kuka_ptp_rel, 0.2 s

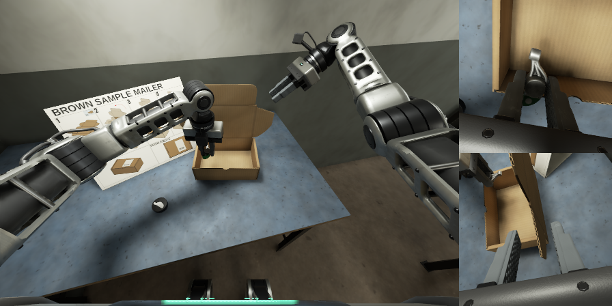R joints 74 18 -30 38 82 -103 -73, 601 -152 263, -5 71 -71, 100 1 -6, 36. L joints 63 21 -66 88 62 -101 54, 473 76 122, 3 0 -100, -9 -100 -1, 23. Torso joints 448. Base. Head 0 49. Camera 118 0 519, 66 0 -75, 0 -100 0

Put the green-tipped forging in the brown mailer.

R: PTP_REL {A1 -0.04, A2 0.03, A3 0.02, A4 0.25, A5 0.02, A6 -0.03, A7 0.19}
L: PTP_REL {A1 2.10, A2 -6.40, A3 -0.50, A4 -9.14, A5 -1.37, A6 1.11, A7 1.65}
L: GRIP(0.0)
